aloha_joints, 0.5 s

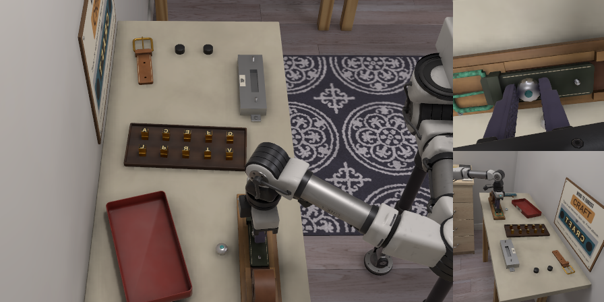R joints -86 94 79 116 81 98 145, 621 203 825, 0 -1 -100, -7 100 -1, 25. Torso joints 479. Camera 757 931 1990, -5 -63 -78, -100 5 3
[-1.508, 1.639, 1.374, 2.026, 1.414, 1.710, 2.532, 0.23, 0.479]

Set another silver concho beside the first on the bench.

[-1.521, 1.716, 1.421, 2.027, 1.370, 1.635, 1.398, 0.18, 0.479]
